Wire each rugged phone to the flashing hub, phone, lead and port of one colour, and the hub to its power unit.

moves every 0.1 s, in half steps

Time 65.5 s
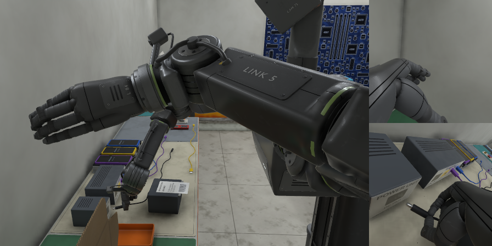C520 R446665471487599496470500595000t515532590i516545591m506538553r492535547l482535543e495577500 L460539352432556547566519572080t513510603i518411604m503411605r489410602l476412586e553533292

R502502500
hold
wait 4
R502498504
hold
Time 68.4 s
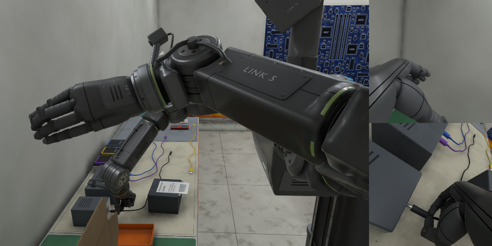C520 R443666466489598482521520596000t514532590i516545591m506538553r492535547l482535543e491576490 L459539352432556547566519572080t513510603i518411604m503411605r489410602l476412586e553533292

R492498502
R492498502
R492498502
Rt501507497i501493497r500501499
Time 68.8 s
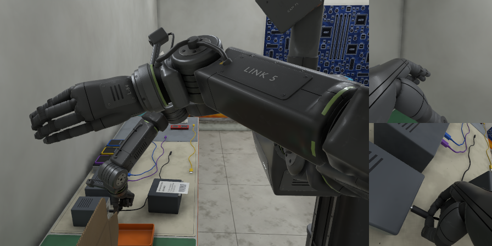C520 R442666466489598482521520596000t514532590i516545591m506538553r492535547l482535543e491577490 L460539352432556547566519572080t513510603i518411604m503411605r489410602l476412586e553533292

Rt502508496i502492496
hold
Rt503509496i502491495
hold
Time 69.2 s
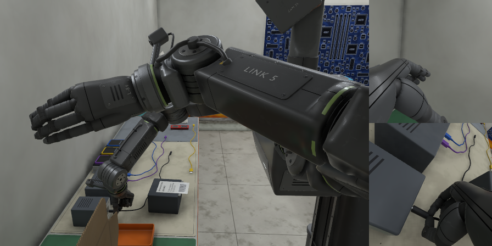C520 R442666466488598482521520596000t513532590i516545592m506538553r492536547l482535543e491577489 L460539352432556547566519572080t513510603i518411604m503411605r489410602l476412586e553533292

hold
Rt503515491i503485490m500499501r500500501l500500501
R496498500t505522484i505479483
R494498500t506523482i506478480
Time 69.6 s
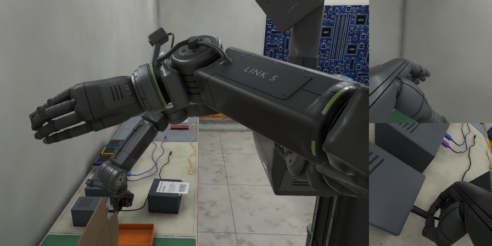C520 R442666466488598482521520596000t513534590i516545592m506537554r492536548l482535543e491577489 L460539352432556547566519572080t513510603i518411604m503411605r489410602l476412586e553533292

R492498498t506523482
R490498499m500501499r500501499l500500499
R488498499
R484498499i506477480
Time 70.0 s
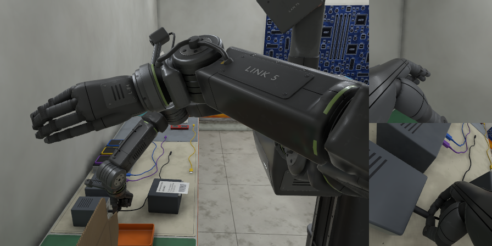C520 R441666466489598482521520596000t513534589i516545592m506538553r492536547l481535543e491577488 L460538352432556547566519572080t513510603i518411604m503411605r489410602l476412586e553533292

R484498499
R484500499
R486498499
R486498499
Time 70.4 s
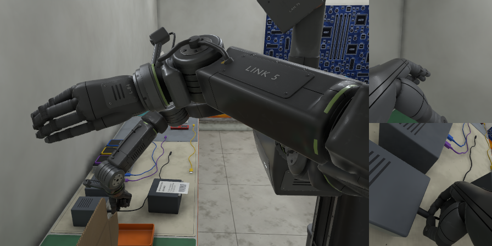C520 R440666466489598482521520596000t512535590i516545592m506538553r492537547l481535542e491578487 L460538352432556547566519572080t513510603i518411604m503411605r489410602l476412586e553533292

hold
R486498499
hold
hold
R496498500i506476479
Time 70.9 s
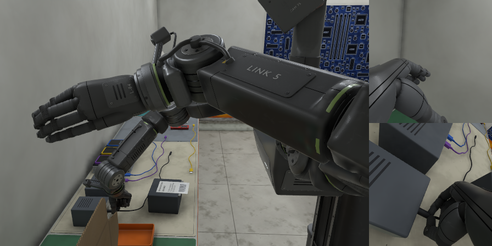C520 R440666466488598482521520596000t512535590i516546592m506538553r492537547l481535542e491578487 L460538352432556547566519572080t513510603i518411604m503411605r489410602l476412586e553533292

R504498502t505516489i504482486m500499502r500499501l501500501
R506498502t503502497i501496495m500498506r500498505l501499503
R504498502500500500500t502492500i499507499m500500507r500497506l501498506
R504498500t502490501i499508500m499500508r500498507l500499504
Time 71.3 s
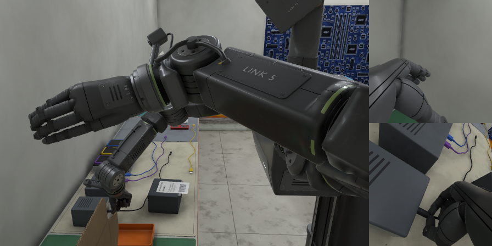C520 R440666466488598482521520596000t513533589i516547591m506536557r492534551l482534545e491578488 L459539352432556547566519572080t513510603i518411604m503411605r489410602l476412586e553533292

R504496502t502490502i499508501
R510486503500494500500i499504501l500500501
R514474505500488500500t501499500i500501500m500500501l500500501
R518466503504478504500t500501500
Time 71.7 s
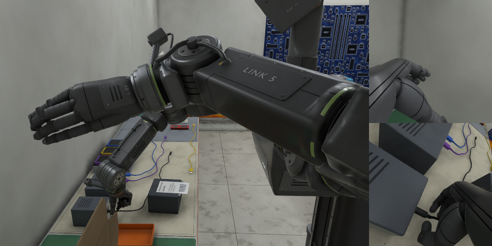C520 R441665466489598482519520596009t515524591i515554592m505537562r492533555l482533548e491576490 L459539351432556547566519572080t513510603i518411604m503411605r489410602l476412586e553533292

R518464501506470508500l500500501e499458524
R518466499511464511500i500499500l500500501
R518468495511462515500
R518468493513460517500
